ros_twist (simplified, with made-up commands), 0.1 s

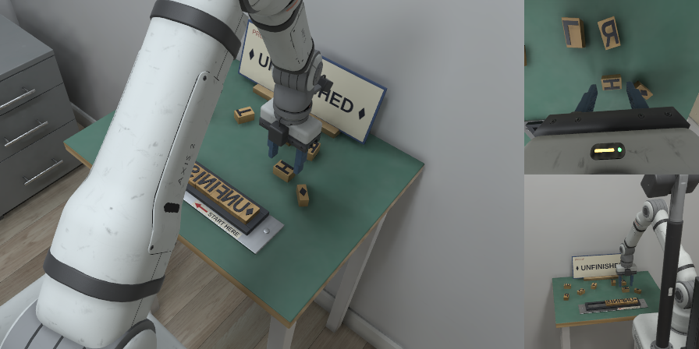R 579 153 48, 0 0 -100, 2 -100 0, 54. Camera 36 -217 745, 52 41 -75, 66 -75 5

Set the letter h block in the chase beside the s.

twist: {linear: {x: -0.003, y: 0.004, z: -0.055}, angular: {x: 0.00, y: 0.00, z: 0.04}}
gripper: {position: 0.054}
